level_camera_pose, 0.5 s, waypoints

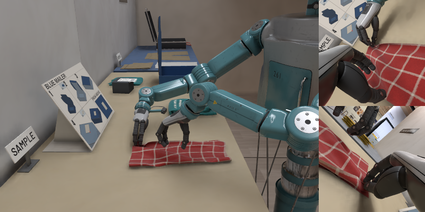R -90 480 933, -15 88 -46, -12 -47 -87, 0, tips 17 45 122, 24 53 124, 5 49 125. L 43 435 828, 2 100 0, 89 -1 -45, 49, tips 15 -16 124, 21 -80 125, 4 -81 125. Base. Camera 503, -1 34 94, 100 2 0
R478620483485588454488453413000t500500500i500500500m500500500 L511609457502600500589499455049t500500500i500500500m500500500 B500500500

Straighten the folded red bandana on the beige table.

R478620484485588455488453413000t502522488i496486493m500491495 L501610456501600500598499478041t500497500i500504500m500504500
